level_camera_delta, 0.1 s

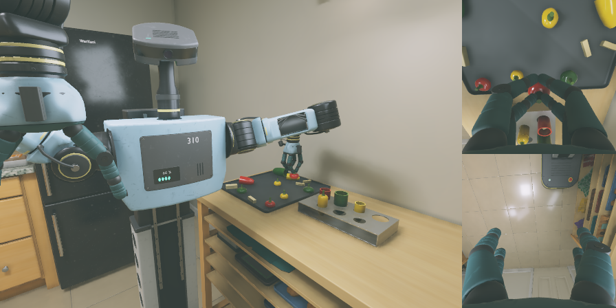R -208 111 265, 0 100 0, 84 0 54, 112, tips 19 -66 131, 19 66 131, -19 66 131, -19 -66 131. L 285 340 1096, 0 100 2, 85 -1 52, 0, tips 19 5 131, 19 -8 131, -19 -10 131, -19 11 131. Base. Camera 1330, 0 23 97, 100 1 0

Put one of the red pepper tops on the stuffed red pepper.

R500500500500500500500 L537488447499478500501t500498499i500504499m500506498r500495498 B500500500
